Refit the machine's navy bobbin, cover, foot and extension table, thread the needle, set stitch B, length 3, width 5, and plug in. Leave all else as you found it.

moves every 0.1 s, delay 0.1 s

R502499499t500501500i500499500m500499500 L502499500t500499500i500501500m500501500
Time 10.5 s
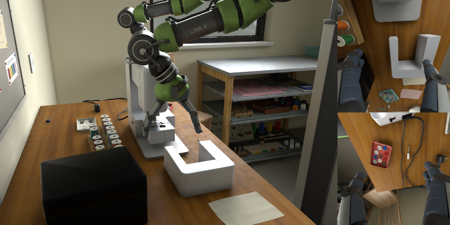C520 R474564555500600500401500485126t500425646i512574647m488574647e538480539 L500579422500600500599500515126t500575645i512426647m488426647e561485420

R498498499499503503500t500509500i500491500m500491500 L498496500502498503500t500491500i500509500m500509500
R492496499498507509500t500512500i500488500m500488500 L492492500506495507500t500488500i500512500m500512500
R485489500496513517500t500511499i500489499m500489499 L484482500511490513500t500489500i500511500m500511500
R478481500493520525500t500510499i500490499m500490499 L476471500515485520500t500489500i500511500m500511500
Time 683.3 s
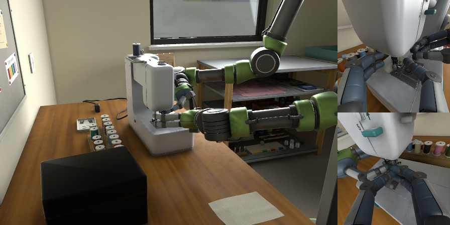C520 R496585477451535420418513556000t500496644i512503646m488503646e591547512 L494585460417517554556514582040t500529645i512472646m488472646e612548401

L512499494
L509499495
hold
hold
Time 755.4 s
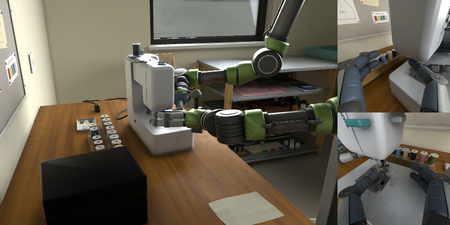C520 R489586479437528428423493564072t500454645i512544647m488544647e593548512 L492578447408506538538517591065t500541645i512459646m488459647e620550399

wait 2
L502496504500502500500t500512500
L502495504
L503495503
L504497502t500512499
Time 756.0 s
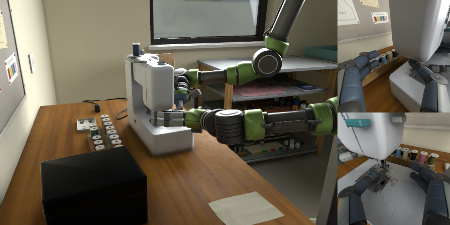C520 R489586479437528427423493564072t500454645i512544647m488544647e593548512 L492577447408505539539518590066t500542646i512459646m488459647e620550399

L505499500
L506500498
L507502497500500499500
L507503496499499498500
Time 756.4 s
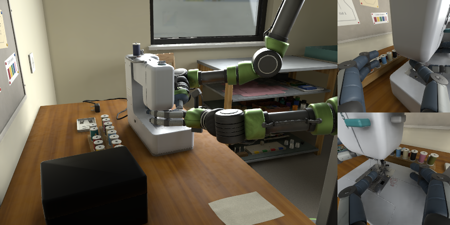C520 R489586480437528428423493564072t500454645i512544647m488544647e593548512 L492577446408505539540518590068t500544645i512459646m488459647e620550399

L508506497497498497500t500507500
L511508499496496496500t500505500
L515510502495495495500t500496500
L517509504496495495500t500492500
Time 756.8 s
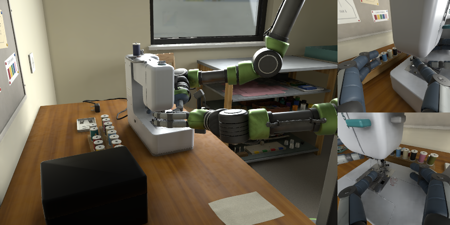C520 R490586480437528428423493564072t500454645i512544647m488544647e593548512 L494579445408509538539518590075t500552645i512459646m488459647e623551398

L514506503497496496500t500492500
Lt500495500
Lt500497500
hold
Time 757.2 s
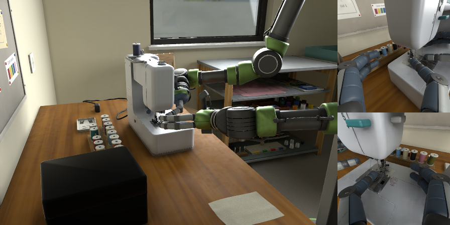C520 R490586480437528427423493564072t500454645i512544647m488544647e593548512 L499581446407514533535520591067t500544645i512459646m488459647e628551398

hold
hold
hold
R500499500 L498501501499505500500t500499500
R499499500 L496502502498511499500i500501500m500501500
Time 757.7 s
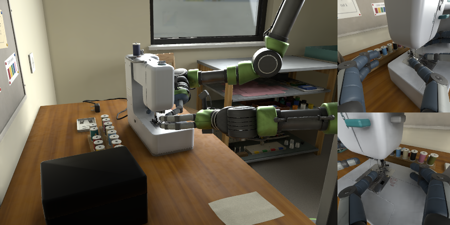C520 R490586480437528427423493564072t500454645i512544647m488544647e593548512 L499581446407515532535520591066t500542645i512459646m488459647e628551398

R498499500 L493503502497515499500
R498499500 L492503503497517498500t500499500
R498499500 L492504503497517498500
R498499501 L492503504497517498500
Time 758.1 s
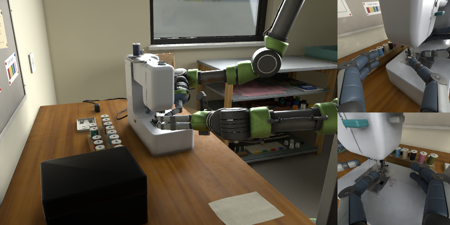C520 R489586480437528427423493564072t500454645i512544647m488544647e592548512 L497583447412516544547522586065t500542645i512460646m488460647e622550398

R498499501 L492504504497517498500t500496500i500503500m500503500
R498499501 L492504505497518498500t500499500i500501500m500500499
R498500500 L491503506497518499500t500495500i500504500m500504500
R498500499 L491502508497519499500t500500501i500501500m500501500
